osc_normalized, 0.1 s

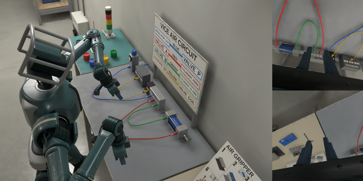R 304 -339 300, 15 0 -99, 0 100 0, 30. L 377 146 209, 46 8 -88, -18 98 -1, 30. Base. Camera 195 -1023 1269, 18 74 -65, 98 -22 1

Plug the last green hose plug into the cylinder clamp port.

[0.000, 0.000, 0.000, 0.000, 0.000, 0.000, 0.46, -0.031, 0.007, 0.013, 0.000, 0.000, 0.000, 0.46, 0.000, 0.000, 0.000]
